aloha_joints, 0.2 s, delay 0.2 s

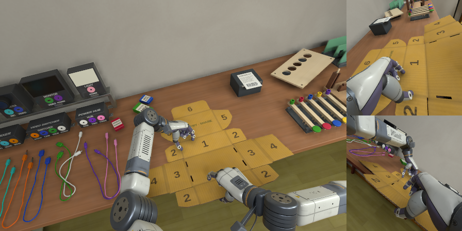R joints 53 10 -76 122 7 -84 70, 430 149 76, 27 33 -90, 84 38 39, 39, tips 15 8 125, 15 80 126, 6 44 75, -10 40 66, -21 39 60. L joints 66 31 -52 48 98 -80 -40, 660 220 18, -30 -22 -93, -59 80 0, 34, tips 15 -13 124, 15 -80 125, 6 -44 74, -10 -40 66, -22 -39 60. Torso joints 590. Base. Camera 161 218 736, 68 5 -73, -8 -99 -14
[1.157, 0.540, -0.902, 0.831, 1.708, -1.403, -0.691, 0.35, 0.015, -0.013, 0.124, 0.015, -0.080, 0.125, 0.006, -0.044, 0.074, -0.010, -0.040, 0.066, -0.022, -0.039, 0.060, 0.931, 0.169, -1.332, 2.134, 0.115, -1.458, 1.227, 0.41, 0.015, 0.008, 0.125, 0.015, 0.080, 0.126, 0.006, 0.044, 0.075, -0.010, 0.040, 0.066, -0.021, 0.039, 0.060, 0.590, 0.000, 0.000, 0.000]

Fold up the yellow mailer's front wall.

[1.148, 0.535, -0.900, 0.818, 1.712, -1.396, -0.697, 0.35, 0.015, -0.013, 0.125, 0.015, -0.080, 0.125, 0.006, -0.044, 0.074, -0.010, -0.040, 0.066, -0.021, -0.039, 0.060, 1.107, 0.051, -1.075, 1.936, 0.478, -1.597, 1.148, 0.18, 0.015, 0.021, 0.125, 0.015, 0.080, 0.126, 0.006, 0.043, 0.075, -0.010, 0.041, 0.066, -0.021, 0.039, 0.059, 0.588, 0.000, 0.000, 0.000]
